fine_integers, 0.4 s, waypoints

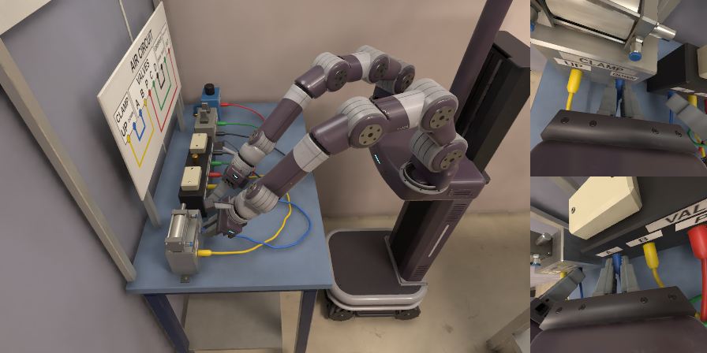R 660 172 58, 67 34 -66, 2 -90 -44, 14. L 662 293 58, 68 -11 -72, 0 -99 16, 14. Base. Camera 496 835 787, 1 -72 -70, -100 1 -2
66004,17244,5832,-25232,1943,-9781,1361,66209,29335,5796,27860,938,10938,1362,0,0,0

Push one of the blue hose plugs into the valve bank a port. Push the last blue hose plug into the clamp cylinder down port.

65862,17274,5901,-25208,1917,-9813,0,65988,29316,5849,27811,907,10969,48,-12,3,2
